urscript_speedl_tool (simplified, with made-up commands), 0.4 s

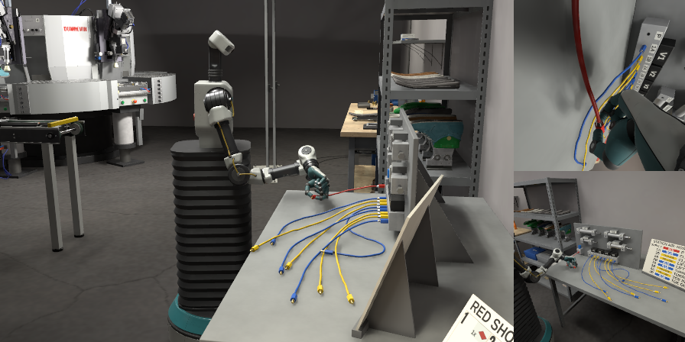R 217 594 2085, -44 53 -72, 90 21 -39, 3, tips 18 34 106, 19 58 108, 6 46 62, -10 43 56, -22 42 50. Base. Camera 651, 0 22 97, 100 1 0

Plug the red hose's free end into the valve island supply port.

speedl(in_tool([-0.010, 0.072, -0.037, -0.40, -0.22, -0.50]), a=5)
rq_move(255)
set_thumb([0.000, 0.003, -0.005])
set_index([0.000, -0.005, -0.005])
set_middle([0.000, 0.000, 0.000])
set_ring([0.000, 0.000, 0.000])
set_little([0.000, 0.000, 0.000])
set_base([0.000, 0.000, 0.000])
